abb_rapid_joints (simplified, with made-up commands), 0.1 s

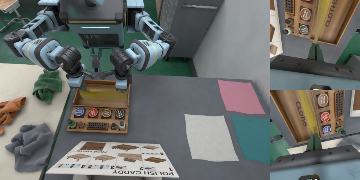R joints 128 14 -83 79 95 -100 -19, 552 -40 184, 1 0 -100, 100 -10 1, 2. L joints 123 29 -77 85 92 -104 -39, 567 159 184, 0 -1 -100, -100 9 0, 2. Torso joints 362. Base. Camera 949 174 770, -54 7 -84, 6 100 4
T_ROB_R: MoveAbsJ [127.5,14.0,-83.3,78.9,95.0,-99.5,-18.6], v10, fine, tool0;
T_ROB_R: g_MoveTo 2.4;
T_ROB_L: MoveAbsJ [123.1,29.3,-77.0,84.6,91.6,-104.4,-39.3], v10, fine, tool0;
T_ROB_L: g_MoveTo 2.4;
Set_torso [361.9];
Set_base [0.0,0.0,0.0];

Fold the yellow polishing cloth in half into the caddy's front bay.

T_ROB_R: MoveAbsJ [127.4,13.9,-83.4,78.0,94.8,-99.6,-19.4], v40, fine, tool0;
T_ROB_R: g_MoveTo 0.0;
T_ROB_L: MoveAbsJ [123.1,28.6,-77.2,83.4,91.3,-104.3,-39.8], v50, fine, tool0;
T_ROB_L: g_MoveTo 0.1;
Set_base [0.0,0.1,0.0];
